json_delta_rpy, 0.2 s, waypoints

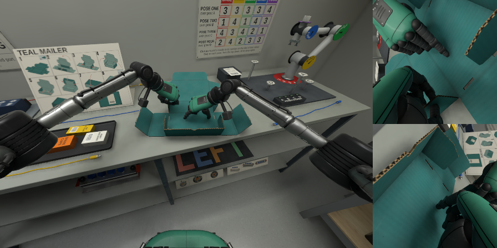R 600 -46 14, 32 2 -95, 0 100 2, 71, tips 14 -14 121, 16 100 125, 6 43 74, -10 40 65, -21 39 59. L 658 85 51, 49 19 -85, -3 98 20, 0, tips 17 -37 106, 19 -51 107, 6 -44 68, -10 -40 61, -21 -40 55. Base. Head 0 36. Camera 158 -1 415, 70 0 -71, 0 -100 0

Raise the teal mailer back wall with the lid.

{"right": {"position": {"x": -0.4, "y": -1.3, "z": -20.5}, "rotation": {"roll": -0.9, "pitch": 1.2, "yaw": 0.3}, "grip": 0.58, "thumb": {"thumb_x": 4.1, "thumb_y": 5.9, "thumb_z": 1.6}, "index": {"index_x": 4.6, "index_y": -8.8, "index_z": 2.4}, "middle": {"middle_x": 0.0, "middle_y": -0.3, "middle_z": -0.2}, "ring": {"ring_x": 0.0, "ring_y": 0.0, "ring_z": 0.1}, "little": {"little_x": 0.1, "little_y": 0.2, "little_z": -0.3}}, "left": {"position": {"x": -30.5, "y": -1.0, "z": -16.1}, "rotation": {"roll": 0.5, "pitch": -1.5, "yaw": -0.5}, "thumb": {"thumb_x": 3.1, "thumb_y": -15.4, "thumb_z": -9.7}, "index": {"index_x": 3.7, "index_y": 14.6, "index_z": -11.5}, "middle": {"middle_x": 0.0, "middle_y": 0.2, "middle_z": -2.0}, "ring": {"ring_x": -0.2, "ring_y": -0.1, "ring_z": -1.3}, "little": {"little_x": 0.6, "little_y": -0.7, "little_z": -0.7}}, "base": {"forward": -0.2, "left": 0.0, "turn_left": 0.0}}
